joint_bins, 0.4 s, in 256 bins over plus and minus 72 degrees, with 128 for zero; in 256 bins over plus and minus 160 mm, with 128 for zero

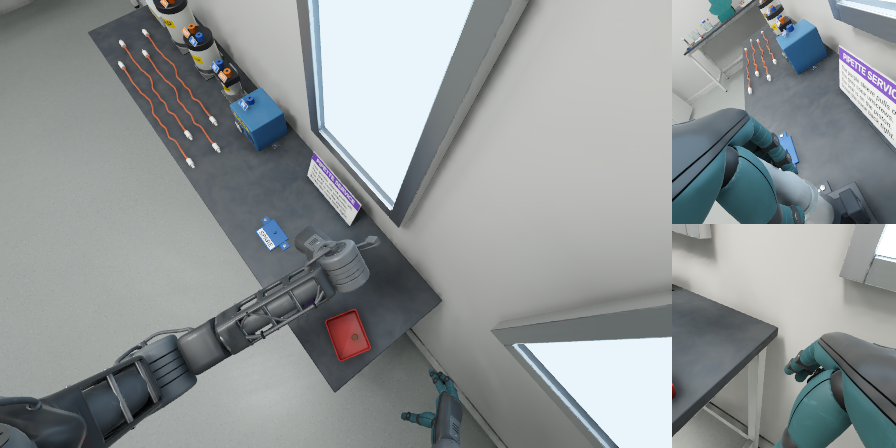R joints -56 21 -14 112 -50 -19 102, 178 -200 67, 17 38 -91, 91 -42 0, 96, tips 15 -12 123, 21 106 124, 4 106 125, -13 107 122. L joints 7 10 -44 98 -24 -102 98, 424 118 161, 0 -2 -100, -52 -85 1, 26, tips 15 -22 124, 24 -63 126, 6 -63 125, -10 -40 60. Torso joints 555. Base. Camera 214 15 933, 35 10 -93, 27 -96 0

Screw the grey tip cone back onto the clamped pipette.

128 128 128 128 128 128 128 255 128 128 128 128 128 128 128 128 128 128 128 128 129 154 117 145 145 163 92 30 128 128 128 128 128 128 128 128 128 128 127 126 129 128 128 128
